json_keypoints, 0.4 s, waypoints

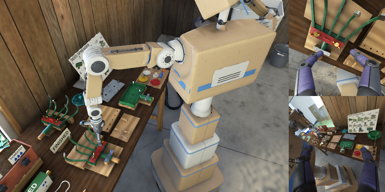R 339 -122 1351, 7 91 -40, 86 -26 -44, 126, tips 0 -74 146, 0 74 147. L 42 629 954, 0 2 -100, 96 -26 0, 73, tips 0 44 146, 0 -45 147. Base. Camera -689 665 1955, 66 -27 -71, -39 -92 -1
{"right": {"points": [330.2, -231.6, 1399.8, 275.8, -103.2, 1383.0, 401.7, -141.2, 1319.5], "thumb": [0.0, -74.4, 146.1], "index": [0.0, 73.7, 146.7]}, "left": {"points": [42.1, 626.9, 1074.3, 87.1, 617.0, 954.1, -2.8, 641.6, 954.5], "thumb": [0.0, 44.4, 146.5], "index": [0.0, -45.4, 147.0]}, "base": [0.0, 0.0, 0.000]}

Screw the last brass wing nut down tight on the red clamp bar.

{"right": {"points": [330.4, -233.5, 1399.3, 276.0, -105.0, 1382.8, 401.9, -142.9, 1319.1], "index": [0.0, 73.6, 146.8]}, "left": {"points": [36.9, 541.1, 1124.4, 83.4, 562.6, 1006.4, -6.0, 586.1, 1011.8], "thumb": [0.0, 45.2, 145.7], "index": [0.0, -44.6, 147.0]}}
